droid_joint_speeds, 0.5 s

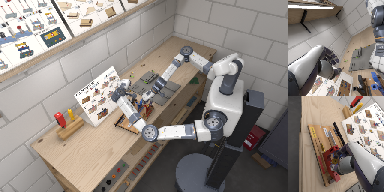R joints 96 35 -111 107 60 -44 51, 547 -46 93, 0 0 -100, 80 60 -1, 8, tips 15 30 124, 16 63 126, 6 44 74, -10 40 66, -22 39 59. L joints 74 19 -56 59 119 -58 -59, 684 -19 264, 10 -57 -82, -14 80 -58, 18, tips 15 -31 124, 21 -64 125, 4 -63 125, -12 -64 122, -27 -66 110. Torso joints 727. Base. Camera 172 970 1253, 26 -67 -70, -93 -36 -1

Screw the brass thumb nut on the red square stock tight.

[-0.23, -0.50, 0.28, -0.18, -0.15, -1.55, 1.91, 1.00, 0.002, 0.009, -0.003, 0.002, -0.012, -0.003, 0.000, 0.000, -0.010, 0.000, 0.000, -0.011, 0.001, 0.001, -0.009, -0.01, 0.00, 0.01, 0.00, -0.01, 0.00, 0.00, 0.81, 0.000, 0.000, 0.000, 0.000, 0.000, 0.000, 0.000, 0.000, 0.000, 0.000, 0.000, 0.000, 0.000, 0.000, 0.000, 0.003, 0.000, 0.000, 0.000]
